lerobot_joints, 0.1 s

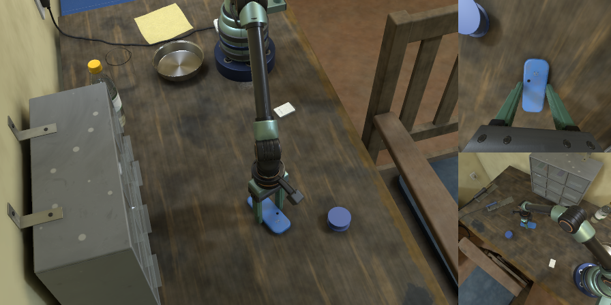R joints 9 57 71 51 150, 515 -86 12, 1 0 -100, 35 -94 0, 48. Camera 1117 -263 1067, -60 10 -79, 25 97 -7
{"j1.pos": 9.5, "j2.pos": 57.2, "j3.pos": 71.4, "j4.pos": 51.0, "j5.pos": 149.9, "grip.pos": 60}

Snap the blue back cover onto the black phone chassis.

{"j1.pos": 9.5, "j2.pos": 57.0, "j3.pos": 71.6, "j4.pos": 51.1, "j5.pos": 149.9, "grip.pos": 48}
